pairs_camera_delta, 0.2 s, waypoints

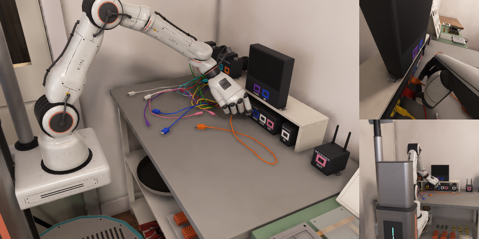R 253 -30 1260, 38 65 66, 46 49 -74, 5, tips 24 48 154, 25 84 156, 9 64 89, -15 62 79, -32 59 72. Base. Camera 1504, -1 -86 -51

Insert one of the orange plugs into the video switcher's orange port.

position x=+2 y=-1 z=+0 rotation rx=+0.1 ry=+0.0 rz=+0.1 grip=-5 thumb thumb_x=+6 thumb_y=+29 thumb_z=-16 index index_x=+6 index_y=-27 index_z=-17 middle middle_x=+0 middle_y=-1 middle_z=+0 ring ring_x=+0 ring_y=+0 ring_z=+0 little little_x=+1 little_y=+0 little_z=+0 | base forward=+0 left=+0 turn_left=+0.0
